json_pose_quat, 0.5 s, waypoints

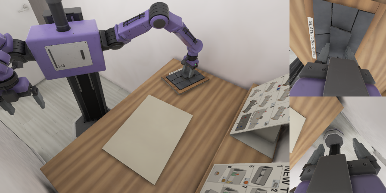R 446 -155 1074, 0 0 -100, 0 -100 0, 94. L 180 708 836, 0 0 -100, 96 27 0, 51. Base. Camera 953 143 1564, -65 21 -73, 30 95 2
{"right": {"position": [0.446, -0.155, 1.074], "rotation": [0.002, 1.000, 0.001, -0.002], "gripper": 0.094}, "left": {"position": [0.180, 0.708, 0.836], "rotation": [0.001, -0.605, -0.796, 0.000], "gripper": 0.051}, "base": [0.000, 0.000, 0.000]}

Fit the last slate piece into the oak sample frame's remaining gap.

{"right": {"position": [0.446, -0.155, 1.073], "rotation": [0.001, 1.000, 0.001, -0.002]}, "left": {"position": [0.180, 0.706, 0.827], "rotation": [0.002, -0.605, -0.796, -0.001], "gripper": 0.041}}
